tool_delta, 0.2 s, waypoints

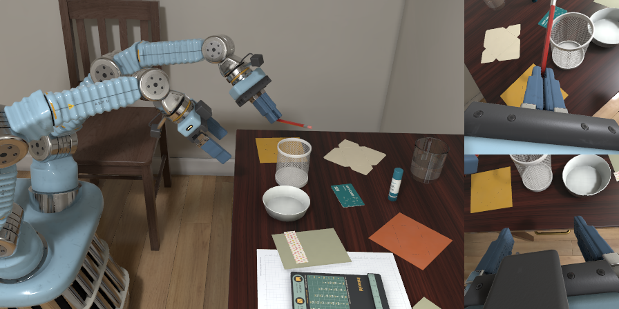R -18 603 979, 69 72 8, 10 2 -100, 94. L 113 592 1101, 64 65 -40, -71 31 -63, 6. Camera 717, 0 54 84, 100 -1 0

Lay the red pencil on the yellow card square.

R534502551501519497500 L449499506493479466495
